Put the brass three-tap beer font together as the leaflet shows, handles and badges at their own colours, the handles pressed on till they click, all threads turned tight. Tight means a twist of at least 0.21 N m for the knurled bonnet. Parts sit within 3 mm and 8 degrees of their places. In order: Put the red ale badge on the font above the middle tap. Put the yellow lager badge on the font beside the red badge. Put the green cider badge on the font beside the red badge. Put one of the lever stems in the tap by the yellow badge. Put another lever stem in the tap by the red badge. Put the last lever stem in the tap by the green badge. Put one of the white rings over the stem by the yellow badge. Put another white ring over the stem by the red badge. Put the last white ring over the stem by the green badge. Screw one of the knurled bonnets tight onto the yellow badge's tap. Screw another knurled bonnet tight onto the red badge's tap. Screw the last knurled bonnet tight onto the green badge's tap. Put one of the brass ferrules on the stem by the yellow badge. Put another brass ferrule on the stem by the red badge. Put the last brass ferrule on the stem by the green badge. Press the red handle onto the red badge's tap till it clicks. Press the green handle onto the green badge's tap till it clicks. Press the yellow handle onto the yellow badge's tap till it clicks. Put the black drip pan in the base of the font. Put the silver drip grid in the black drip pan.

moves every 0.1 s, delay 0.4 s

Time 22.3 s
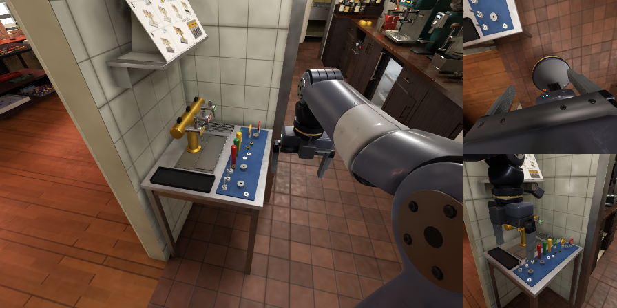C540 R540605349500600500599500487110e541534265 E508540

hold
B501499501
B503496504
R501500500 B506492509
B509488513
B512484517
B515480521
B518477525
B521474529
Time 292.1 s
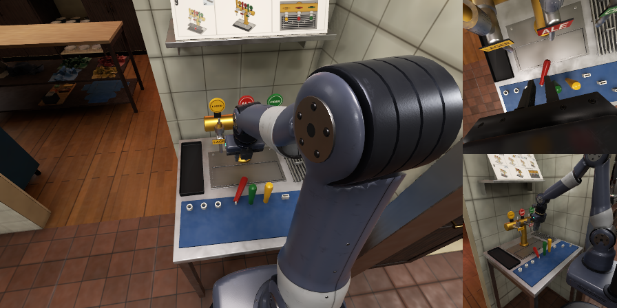C548 R505639367495596529598500518021e527533285 E492547

R504530506494511502500
R505534507493514502500
R505533506493516502500
R504534506494516503500
R504533506495516502500
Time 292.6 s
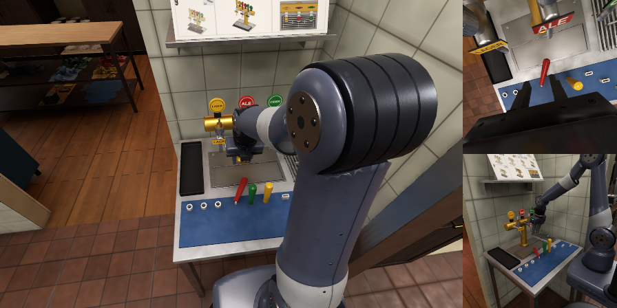C548 R506645368496597525599501512044e526535291 E492547

R504533506495516501500
R504532505494514501500
R504530505493511500500
R504526504492508499500
R502519502494504499500
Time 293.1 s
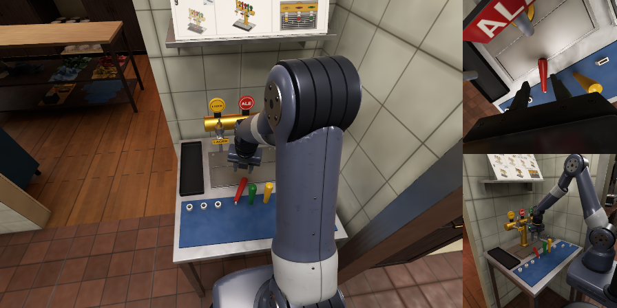C548 R508665372498599513598504479044e522545312 E492547

R501512500497501500500
R501505499499500500500
hold
hold
hold
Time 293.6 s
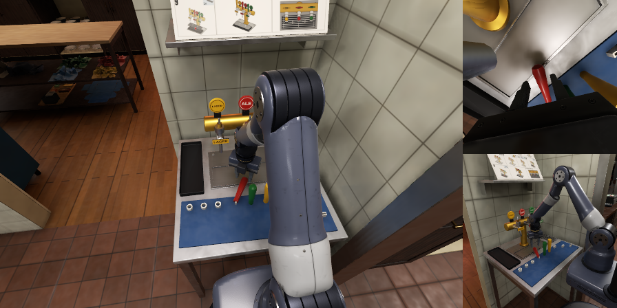C548 R510679375500600501593500464044e520553323 E492547

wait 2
R500503500
R500508500
R501513501
R501516501
R501517500
R501514499
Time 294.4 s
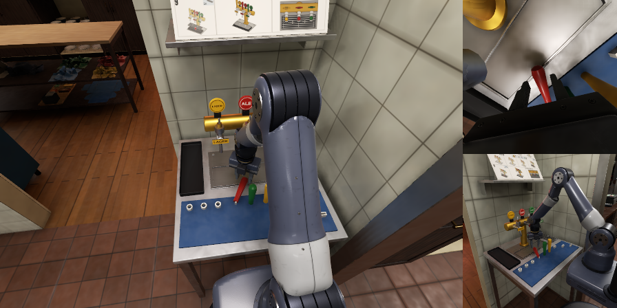C548 R510681375500600500593500464044e520555325 E492547

R501509499
R500504500
R500501500
hold
R501500499500501500477
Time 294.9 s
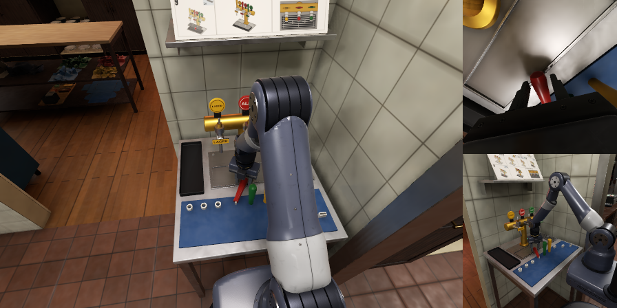C548 R510689375500600500593500464044e519560330 E492547

hold
hold
hold
hold
hold
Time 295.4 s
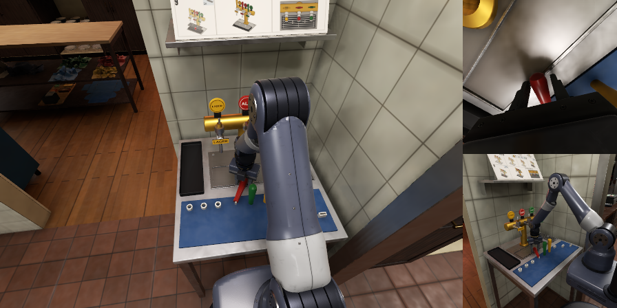C548 R510690375500600500593500464040e519560330 E492547

R501495499
R501489500
R500479499501499501500
R498472497501498501500
R496467491503495500500
R494466486504492500500
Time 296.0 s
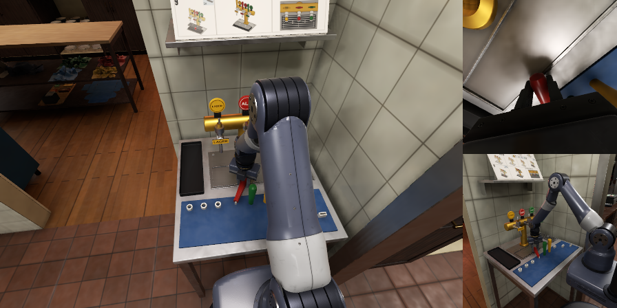C548 R510689375500600500593500463029e519560330 E492547

R493469483505488501500
R493475482505484501500
R492481482505483500500
R492485481504482499500
R492490482503482499500
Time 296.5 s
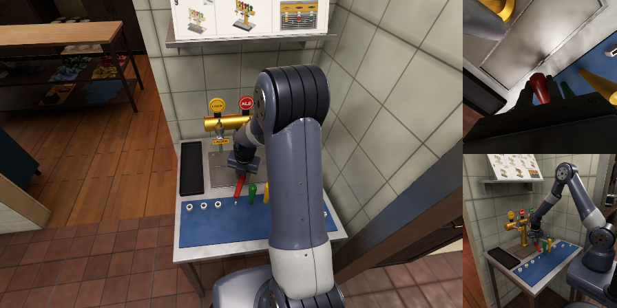C548 R507672370499600506597503476029e521547316 E492547

R492493482503482499500
R492497482502482499500
R492501482502482499500
R492505482501481498500
R492508482500481498500
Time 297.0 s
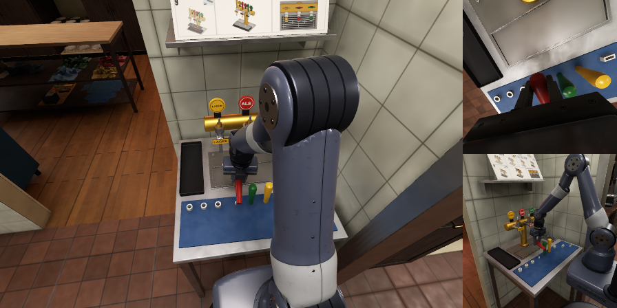C548 R503665360496599513600502509029e521540303 E492547

R492512482499482498500
R493515482498482497500
R493520483496483497500
R492525483495483497500
R493530484493486496500
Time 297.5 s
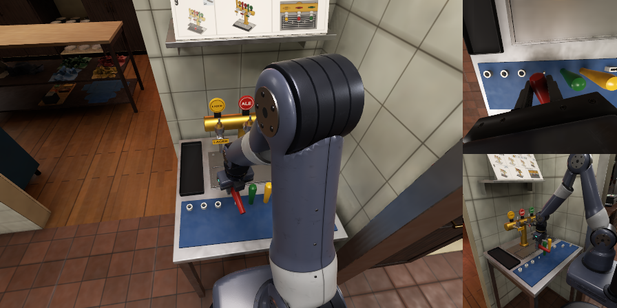C548 R499668352495599514592499540029e519539301 E492547

R494533485491490495500
R496530490493494497500
R498524494496497499500
R500515497
R500507499
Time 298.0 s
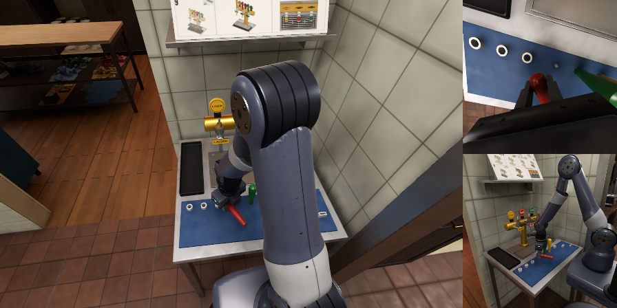C548 R495681343499600503576499565029e512544308 E492547

R501501500500500500500
R501500500
hold
hold
R500499499500500500515
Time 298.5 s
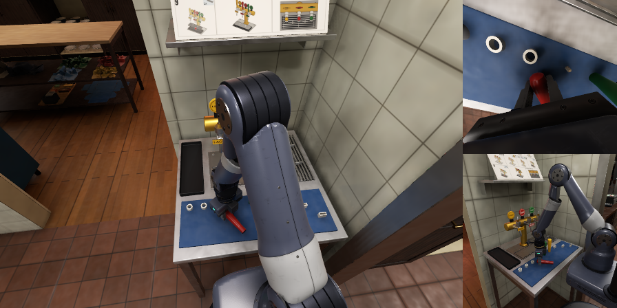C548 R494691341501600498573501568029e506552317 E492547

hold
hold
hold
hold
hold
R501495500
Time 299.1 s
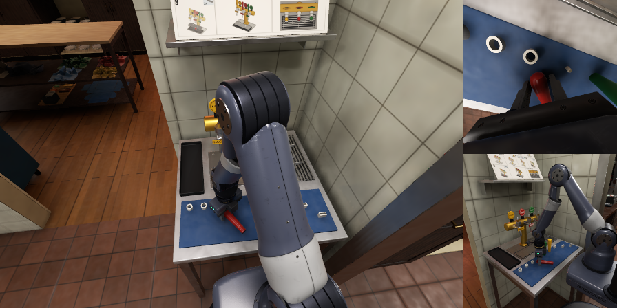C548 R494691341502600498573501568043e506552317 E492547

R501490500
R501484500499500499500
R500481501497500497500
R498485502493499495500
R497491503490499493500
R497495503487499490500
R498497502486499489500
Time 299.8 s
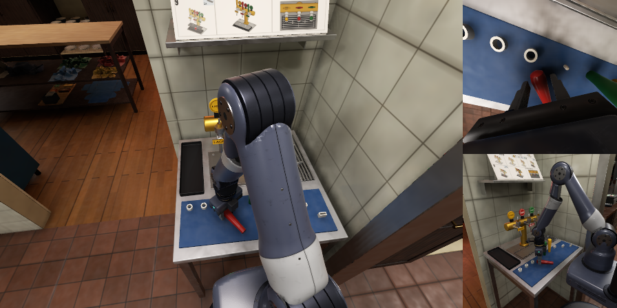C548 R494687341502600497573501568044e507550314 E492547

R498498503486499488500
R499498502487500488500
R498498502487500487500
R498498502488499487500
R499498502488499487500
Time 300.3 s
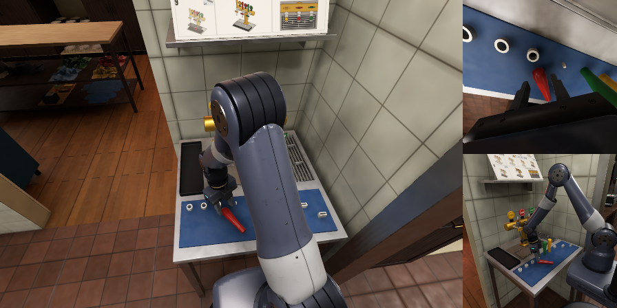C548 R492682342517596478572503569044e504553317 E492547

R499498502488500487500
R499498501488501487500
R499498501488501487500
R500499500488501488500
R502500499489501491500
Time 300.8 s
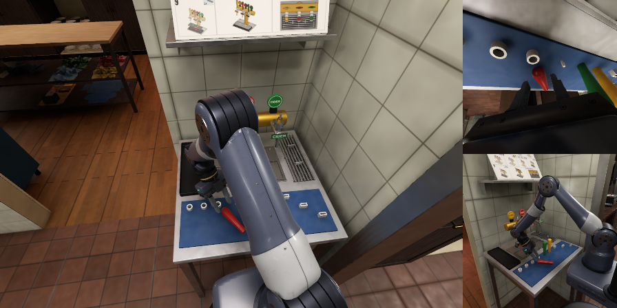C548 R491681344539582458572501569044e495566325 E492547

R503501497493500494500
R504502496497500497500
R503502497
hold
R501500499
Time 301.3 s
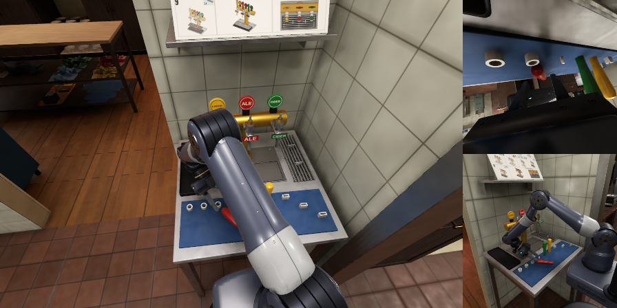C548 R490680344554560441573500568044e489581333 E492547

hold
R501499499
hold
hold
hold
hold
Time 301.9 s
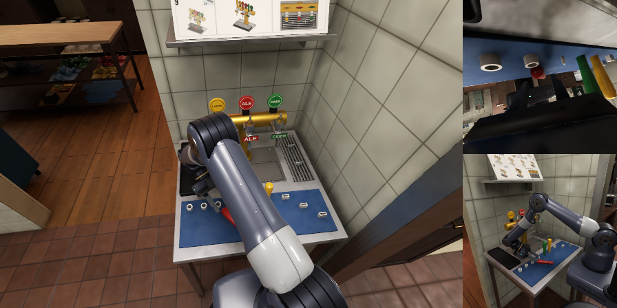C548 R491681344556556439573500568044e488583334 E492547

hold
R502502498
R504505495
R507509493
R508512492
R507513493
R505511494
R503507497
R502504498
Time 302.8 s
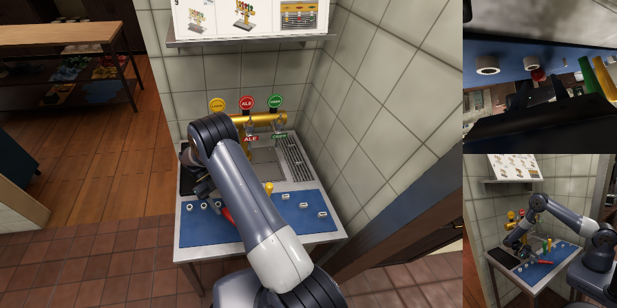C548 R493684342556556440573500568044e488584334 E492547

R501501499
hold
R501499500500499500477
hold
hold
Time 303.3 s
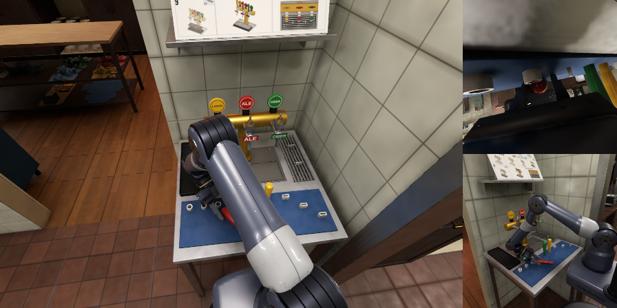C548 R495689340556556439573500568044e488586335 E492547

R500500499
hold
hold
hold
hold
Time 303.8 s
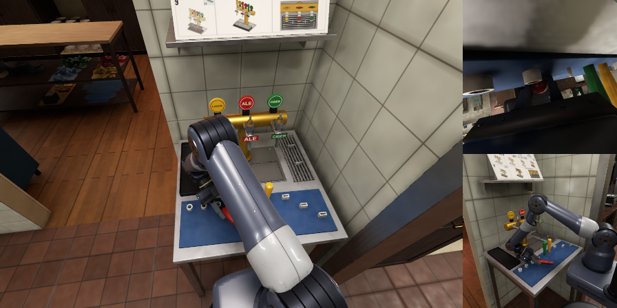C548 R495689340557556440573500569029e488586335 E492547

R501494499
R501486499500501501500
R503475500502501502500
R506466500503502502500
R508460501505503503500
R510458502508504505500
R511459503511505507500
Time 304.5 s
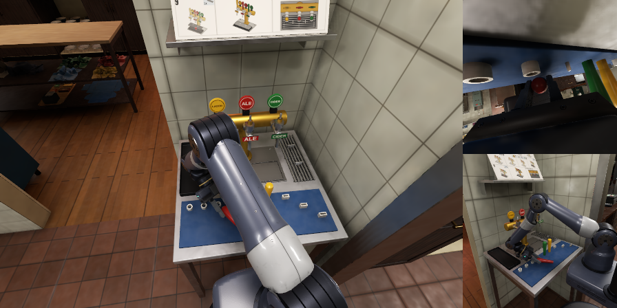C548 R495685340556557440573500568029e488584334 E492547

R511462505512506508500
R511462506514506509500
R510465506515506509500
R510467507516506508500
R510468508516506508500
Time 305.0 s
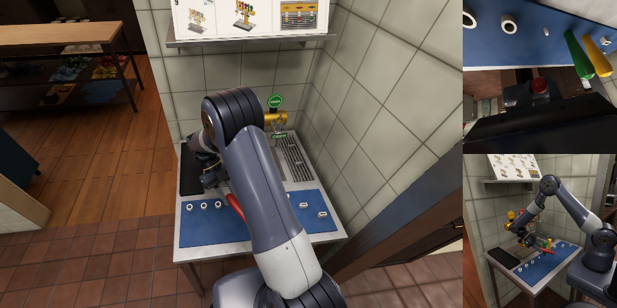C548 R499662342543573447579498561029e502558322 E492547

R510469509516506508500
R510469509516506508500
R510471509516506508500
R509471510516506508500
R509472511516506507500
